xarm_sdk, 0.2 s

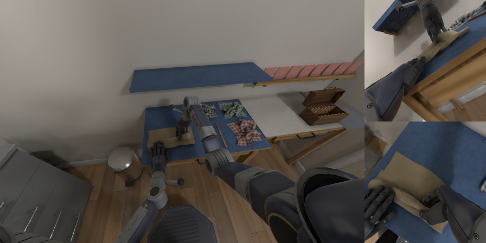R 514 -53 830, -67 22 -71, 74 13 -66, 6, tips 15 35 124, 21 57 125, 4 56 125, -13 65 122, -28 53 109. L 420 57 758, 50 0 -87, -87 -1 -50, 30, tips 56 -104 74, 26 -143 97, 4 -153 102, -18 -145 98, -40 -123 85. Base. Head -9 49. Camera 110 -11 1443, 65 -10 -75, -15 -99 0
right.set_servo_cartesian([514.2, -52.8, 829.7, -136.8, -14.6, 86.7])
right.set_gripper_position(56)
right.move_thumb(15.0, 35.3, 124.0)
right.move_index(21.5, 57.2, 125.1)
right.move_middle(3.9, 56.0, 124.9)
right.move_ring(-12.9, 65.3, 121.6)
right.move_little(-27.5, 53.1, 109.0)
left.set_servo_cartesian([420.3, 57.3, 758.3, -150.0, -0.2, -89.7])
left.set_gripper_position(263)
left.move_thumb(55.6, -103.8, 74.0)
left.move_index(26.3, -143.5, 96.9)
left.move_middle(4.5, -153.5, 101.7)
left.move_ring(-17.7, -144.6, 97.6)
left.move_little(-40.0, -122.8, 84.8)
base.move(0.0, 0.0, 0.0)
head.move(-8.5, 48.7)

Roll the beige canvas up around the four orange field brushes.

right.set_servo_cartesian([514.1, -52.8, 829.5, -136.7, -14.7, 86.7])
right.set_gripper_position(48)
right.move_thumb(15.1, 35.4, 123.9)
right.move_index(21.4, 56.8, 125.0)
right.move_middle(4.1, 55.3, 124.0)
right.move_ring(-13.1, 65.9, 121.8)
right.move_little(-27.4, 53.1, 109.0)
left.set_servo_cartesian([424.0, 56.9, 758.8, -150.1, -0.2, -89.7])
left.set_gripper_position(261)
left.move_index(27.0, -143.0, 97.1)
left.move_middle(4.5, -153.4, 101.7)
left.move_ring(-17.8, -144.6, 97.6)
left.move_little(-40.0, -122.4, 85.6)
base.move(0.1, 0.1, 0.0)
head.move(-8.6, 48.7)
